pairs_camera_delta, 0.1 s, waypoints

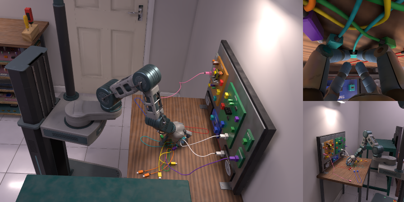R 185 201 1451, 52 35 78, 8 -93 36, 21, tips 0 -20 156, 21 0 156, 0 19 157, -20 0 157. Base. Camera 1068, 9 -78 -62

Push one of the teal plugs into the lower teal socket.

position x=+3 y=-23 z=-19 rotation rx=-0.2 ry=+0.7 rz=+0.3 grip=-15 thumb thumb_x=+0 thumb_y=+17 thumb_z=-8 index index_x=-31 index_y=+0 index_z=-20 middle middle_x=+0 middle_y=+0 middle_z=+0 ring ring_x=+0 ring_y=+0 ring_z=-1 | base forward=+0 left=+0 turn_left=+0.0
